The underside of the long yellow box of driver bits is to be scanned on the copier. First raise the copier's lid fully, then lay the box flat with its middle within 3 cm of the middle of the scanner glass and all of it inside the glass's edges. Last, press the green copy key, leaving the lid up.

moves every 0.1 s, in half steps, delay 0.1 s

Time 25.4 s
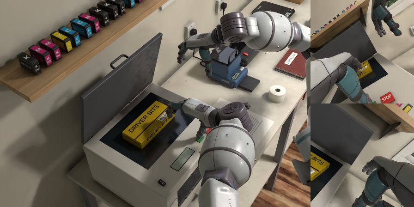C545 R525733540492599506420490560113t521491653i530625655m506624654e648730559 L515751482468592524574540445113t523509653i530376654m506376654e526697342

L502438497m500497500
L504414486t498498501e525442476
L504404472t497490503e533432464
L505404463t497489504e531440456
L508410459e526456453
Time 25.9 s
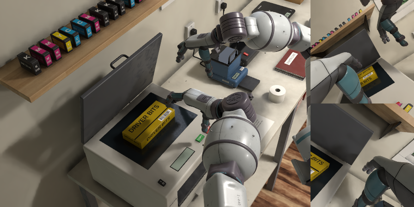C545 R525733540492599506420490560119t521488652i530628654m506628654e648730559 L515734479466591525573542446119t523517651i530372654m506372655e532685335

L504424464t499496501e522466459
L503444473
L503468485
L501484496
hold
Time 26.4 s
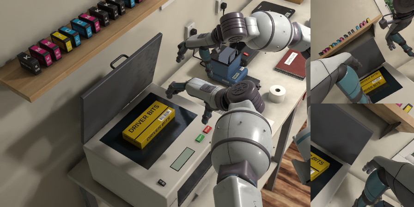C545 R525733540492599506420490560119t521488652i530628654m506628654e648730559 L516719472466591525573542446119t521512652i530372654m506372655e536680329

hold
hold
hold
L501500498
R503500499
hold
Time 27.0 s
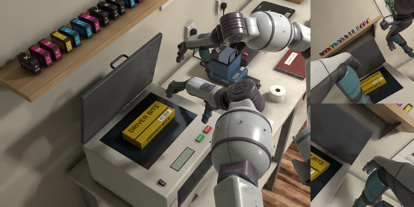C545 R525733540492599506420490560119t521488652i530628654m506628654e648730559 L516719472466591525573542446119t521512652i530372654m506372655e536680329

hold
hold
hold
hold
hold
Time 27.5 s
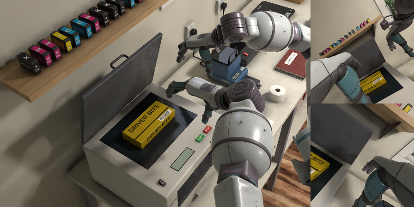C545 R525733540492599506420490560119t521488652i530628654m506628654e649730559 L516719472466591525573542446119t521512652i530372654m506372655e536680329

hold
hold
hold
hold
hold
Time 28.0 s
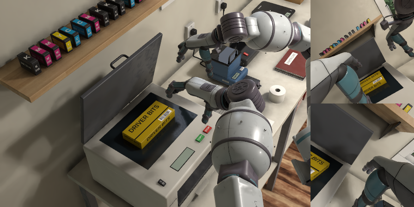C545 R525733540492599506420490560119t521488652i530628654m506628654e649730559 L516719472466591525573542446119t521512652i530372654m506372655e536680329

done
